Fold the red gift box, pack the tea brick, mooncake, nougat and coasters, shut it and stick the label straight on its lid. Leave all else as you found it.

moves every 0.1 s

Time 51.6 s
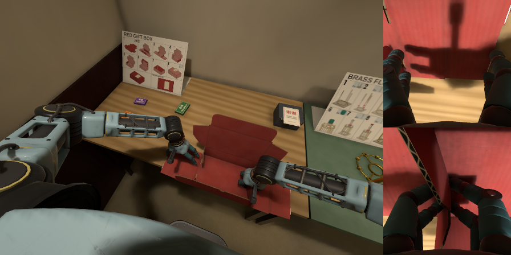C555 R564670302505599512405500532000t520495629i519509629m481505628r481489630e611576253 L491666333511599503406509534112t519566631i519433631m481435632r481566631e419578310 E520554

L440495478505499499500
L443496468505499498500
L450497461505499498500
L462498454504500499500
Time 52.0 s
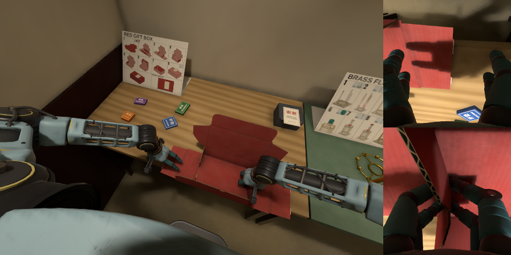C555 R564670302505599512405501532000t520495629i519509629m481505628r481489630e611576254 L474664326513599508406509534112t519566631i519433631m481434631r481566631e402571300 E520554

L474500449503500499500
L485501448502500499500
L495501452502500499500
L509501463
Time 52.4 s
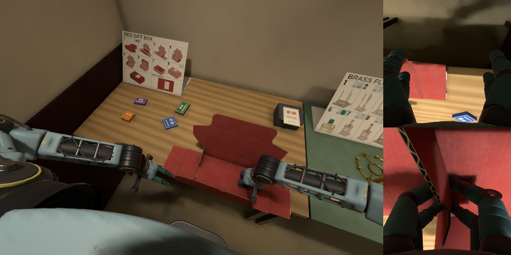C555 R564670303505599512405501532000t520495629i519509629m481505628r481489630e611576254 L465664307514598513406509534112t519566631i519433631m481433631r481566631e395567293 E520554

L521502477
L528502497498500501500
L529503513496500502500e522516520
L526503528494500502500
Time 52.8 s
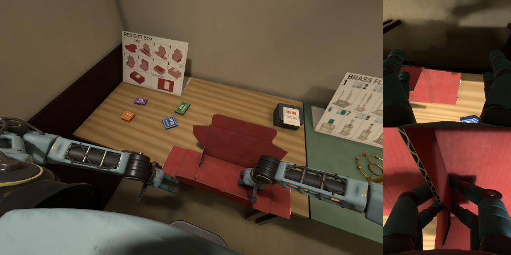C554 R564670303505599512405501532000t520495629i519509629m481505628r481489630e611576254 L472665304513598512406509534112t519566631i519433631m481433631r481566631e399572296 E520554

L525503535493501502500
L527503534493501502500
L531503530494501502500
L534503521495500502500m500501499
